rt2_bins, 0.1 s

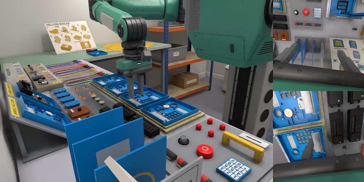R 474 -27 52, 0 0 -100, 99 11 0, 27. L 545 366 292, 0 0 -100, 0 100 0, 110. Camera 755 533 307, -42 -83 -37, -88 47 -5

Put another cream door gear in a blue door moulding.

0 141 116 128 128 128 128 193 128 128 128 128 128 128 0
